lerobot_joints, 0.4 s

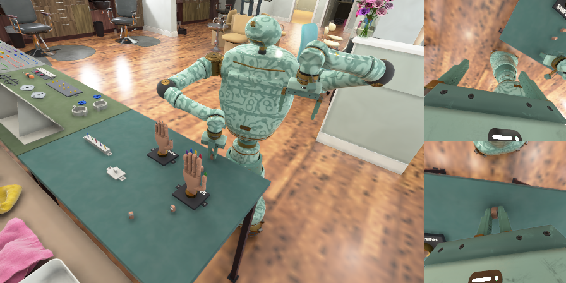R joints 84 30 -98 112 103 -97 109, 398 -92 19, 0 0 -100, -8 100 0, 15. L joints 139 49 -102 112 164 -122 104, 391 223 343, 0 1 -100, 0 -100 -1, 110. Torso joints 332. Base. Camera 1255 195 749, -77 -26 -58, -37 93 7
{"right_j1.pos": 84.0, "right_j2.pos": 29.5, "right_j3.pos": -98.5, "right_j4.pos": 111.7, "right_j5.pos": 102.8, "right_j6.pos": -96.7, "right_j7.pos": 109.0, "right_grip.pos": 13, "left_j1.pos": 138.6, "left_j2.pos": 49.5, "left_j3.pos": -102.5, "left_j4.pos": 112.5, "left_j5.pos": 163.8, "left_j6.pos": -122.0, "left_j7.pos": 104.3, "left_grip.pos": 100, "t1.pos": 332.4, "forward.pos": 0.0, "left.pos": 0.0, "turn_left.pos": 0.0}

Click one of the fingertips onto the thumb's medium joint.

{"right_j1.pos": 89.5, "right_j2.pos": 35.8, "right_j3.pos": -94.6, "right_j4.pos": 113.6, "right_j5.pos": 111.9, "right_j6.pos": -101.2, "right_j7.pos": 90.5, "right_grip.pos": 0, "left_j1.pos": 138.6, "left_j2.pos": 49.4, "left_j3.pos": -102.4, "left_j4.pos": 112.4, "left_j5.pos": 163.8, "left_j6.pos": -121.9, "left_j7.pos": 104.3, "left_grip.pos": 100, "t1.pos": 332.5, "forward.pos": -0.1, "left.pos": 0.0, "turn_left.pos": 0.0}
